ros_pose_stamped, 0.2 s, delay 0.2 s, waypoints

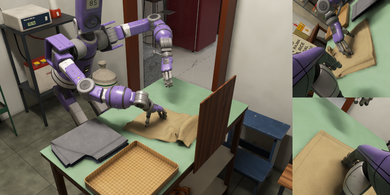R 637 -34 818, 0 1 -100, 11 99 1, 96, tips 15 -11 124, 21 104 125, 4 105 125, -13 105 122. L 558 198 939, 25 9 -96, -48 88 -4, 96, tips 15 11 123, 21 -100 126, 3 -104 125, -13 -105 122. Base. Camera 1421 -995 1766, -55 63 -54, 76 65 -2
right_pose: {position: {x: 0.6366, y: -0.0339, z: 0.8176}, orientation: {x: 0.054, y: 0.999, z: 0.003, w: 0.000}}
right_gripper: {position: 0.0960}
right_thumb: {thumb_x: 0.0152, thumb_y: -0.0105, thumb_z: 0.1236}
right_index: {index_x: 0.0209, index_y: 0.1043, index_z: 0.1247}
right_middle: {middle_x: 0.0042, middle_y: 0.1046, middle_z: 0.1254}
right_ring: {ring_x: -0.0126, ring_y: 0.1050, ring_z: 0.1217}
left_pose: {position: {x: 0.5577, y: 0.1975, z: 0.9388}, orientation: {x: -0.249, y: 0.959, z: 0.015, w: 0.132}}
left_gripper: {position: 0.0960}
left_thumb: {thumb_x: 0.0148, thumb_y: 0.0108, thumb_z: 0.1234}
left_index: {index_x: 0.0210, index_y: -0.0996, index_z: 0.1261}
left_middle: {middle_x: 0.0035, middle_y: -0.1041, middle_z: 0.1254}
left_ring: {ring_x: -0.0129, ring_y: -0.1048, ring_z: 0.1218}
base: {forward: 0.0000, left: 0.0000, turn_left: 0.000}

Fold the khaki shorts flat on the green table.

right_pose: {position: {x: 0.6230, y: -0.0333, z: 0.8155}, orientation: {x: 0.054, y: 0.999, z: 0.002, w: 0.000}}
right_thumb: {thumb_x: 0.0146, thumb_y: -0.0105, thumb_z: 0.1238}
right_index: {index_x: 0.0208, index_y: 0.1035, index_z: 0.1253}
right_middle: {middle_x: 0.0042, middle_y: 0.1046, middle_z: 0.1256}
right_ring: {ring_x: -0.0126, ring_y: 0.1052, ring_z: 0.1216}
left_pose: {position: {x: 0.5583, y: 0.1978, z: 0.9380}, orientation: {x: -0.248, y: 0.960, z: 0.014, w: 0.132}}
left_thumb: {thumb_x: 0.0148, thumb_y: 0.0104, thumb_z: 0.1235}
left_index: {index_x: 0.0212, index_y: -0.1034, index_z: 0.1247}
left_middle: {middle_x: 0.0035, middle_y: -0.1035, middle_z: 0.1253}
left_ring: {ring_x: -0.0128, ring_y: -0.1045, ring_z: 0.1217}
base: {forward: -0.0007, left: 0.0000, turn_left: 0.000}
